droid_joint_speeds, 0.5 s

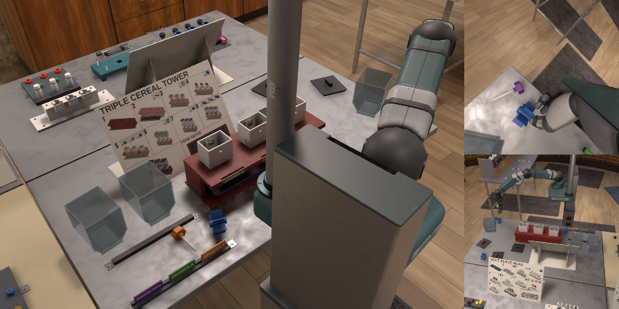R joints -20 71 53 56 116, 688 250 920, 6 60 -80, -8 -79 -60, 15, tips 15 32 125, 21 62 126, 4 62 125. Torso joints 763. Base. Camera -562 -256 1811, 50 56 -66, 73 -69 -4

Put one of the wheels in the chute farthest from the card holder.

[-0.02, 0.22, -0.18, -0.04, -0.01, 0.84, 0.000, 0.000, 0.000, 0.000, 0.000, 0.000, 0.000, 0.000, 0.000, 0.000, 0.000, 0.000, 0.000]
